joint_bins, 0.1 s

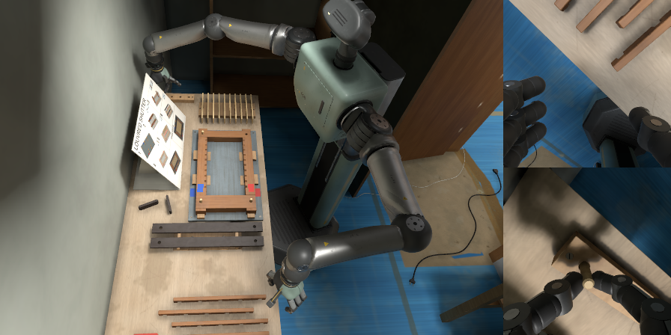R joints 88 48 -126 39 -67 24 -119, 545 -616 48, -7 -4 -100, -90 -42 8, 4, tips 0 -11 145, 23 86 141, 0 10 146, -23 90 139. L joints 107 76 -116 97 -80 3 -138, 454 504 136, 0 -1 -100, 36 -93 0, 72, tips 0 46 145, 23 -44 147, 0 -44 146, -23 -44 147. Torso joints 768. Base. Camera 778 745 1289, -30 -51 -81, -91 40 9

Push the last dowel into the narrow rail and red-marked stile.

128 128 128 128 128 128 128 0 128 128 128 128 126 130 128 128 128 128 127 129 128 128 128 128 128 128 128 146 128 128 128 128 128 128 128 128 128 128 128 128 128 128 128 128
